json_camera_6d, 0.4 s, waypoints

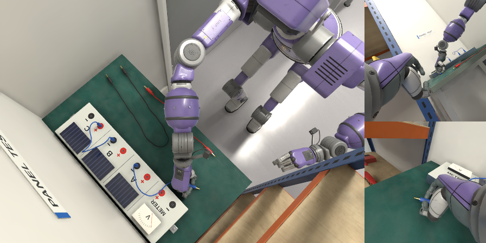R 35 244 1101, 33 41 85, -41 87 -26, 1, tips 18 34 106, 19 56 108, 7 45 63, -10 42 56. L 335 156 1079, -77 42 48, 55 6 83, 11, tips 18 -29 106, 18 -66 107, 6 -43 74, -10 -40 66. Base. Camera 1123, -1 -29 -96
{"right": {"position": [0.035, 0.244, 1.101], "rotation": [0.852, 0.262, -0.453, -0.410, 0.873, -0.264], "gripper": 0.001, "thumb": [0.018, 0.034, 0.106], "index": [0.019, 0.056, 0.108], "middle": [0.007, 0.045, 0.063], "ring": [-0.010, 0.042, 0.056]}, "left": {"position": [0.335, 0.156, 1.079], "rotation": [-0.324, -0.903, 0.281, 0.551, 0.061, 0.832], "gripper": 0.011, "thumb": [0.018, -0.029, 0.106], "index": [0.018, -0.066, 0.107], "middle": [0.006, -0.043, 0.074], "ring": [-0.010, -0.040, 0.066]}, "base": [0.000, 0.000, 0.000]}

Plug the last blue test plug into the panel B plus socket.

{"right": {"position": [0.035, 0.242, 1.095], "rotation": [0.853, 0.261, -0.451, -0.407, 0.874, -0.264], "gripper": 0.000, "thumb": [0.021, 0.058, 0.090], "index": [0.025, 0.034, 0.090], "middle": [0.007, 0.045, 0.064], "ring": [-0.010, 0.042, 0.057]}, "left": {"position": [0.335, 0.156, 1.079], "rotation": [-0.332, -0.901, 0.280, 0.550, 0.056, 0.833], "gripper": 0.011, "thumb": [0.018, -0.028, 0.106], "index": [0.018, -0.066, 0.107], "middle": [0.006, -0.043, 0.074], "ring": [-0.010, -0.040, 0.067]}, "base": [0.000, 0.000, 0.000]}
